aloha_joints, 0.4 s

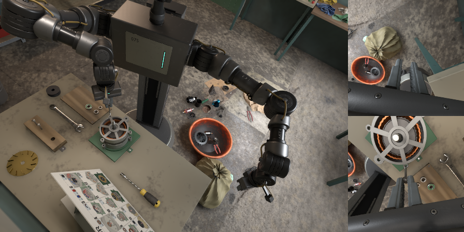R joints 119 13 -103 133 -66 16 -10, 362 -93 199, 0 0 -100, 65 -76 0, 9. L joints 105 65 -124 74 -72 12 -51, 478 620 75, 1 -1 -100, 51 -86 1, 17. Torso joints 725. Base. Camera 858 215 973, -58 -1 -81, -27 95 18
[1.840, 1.142, -2.167, 1.290, -1.255, 0.207, -0.886, 0.15, 2.072, 0.220, -1.805, 2.324, -1.151, 0.280, -0.172, 0.08, 0.725, 0.000, 0.000, 0.000]

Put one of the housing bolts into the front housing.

[1.840, 1.142, -2.167, 1.290, -1.255, 0.208, -0.886, 0.15, 2.045, 0.214, -1.820, 2.328, -1.152, 0.245, -0.171, 0.00, 0.725, 0.000, 0.000, 0.000]
